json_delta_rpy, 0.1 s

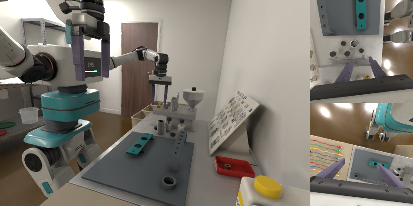R 331 -252 347, 0 0 -100, 0 100 0, 128. L 466 194 163, -1 1 -100, -100 -4 1, 58. Base. Camera 637 -724 394, -20 95 -24, 97 22 6

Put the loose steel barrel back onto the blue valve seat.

{"left": {"position": {"x": 7.9, "y": -17.7, "z": -12.1}, "rotation": {"roll": 0.0, "pitch": -0.1, "yaw": -1.9}}}
